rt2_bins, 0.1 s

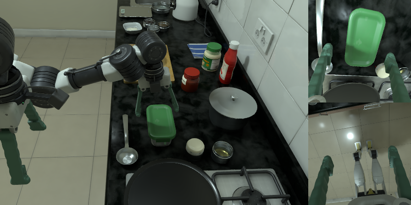R 433 11 304, 0 0 -100, 0 -100 0, 124. L 740 316 131, 14 1 -99, 99 2 14, 118. Camera 640 -357 765, 10 74 -66, 100 -8 6

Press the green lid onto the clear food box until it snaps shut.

0 128 128 128 128 128 128 0 123 128 135 129 117 128 12
